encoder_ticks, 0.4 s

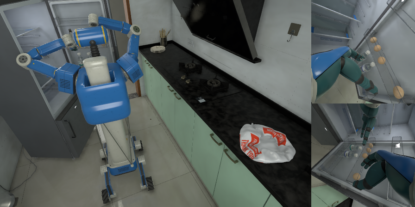R joints 117 49 -50 108 85 -101 13, 450 -13 458, 50 -41 -76, 55 83 -9, 56, tips 15 11 124, 21 82 125, 4 83 125. L joints 95 88 -46 138 -100 86 -9, 483 147 409, 68 -64 -36, -49 -76 43, 96, tips 15 12 123, 21 -106 124, 4 -106 125. Torso joints 506. Base. Camera -1224 -104 885, 79 -18 -58, -26 -96 -6
3374,2611,1481,3279,3015,899,2200,56,15,11,124,21,82,125,4,83,125,3130,3045,1526,3613,909,3023,1947,96,15,12,123,21,-106,124,4,-106,125,506,0,0,2048

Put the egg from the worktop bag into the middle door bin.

done
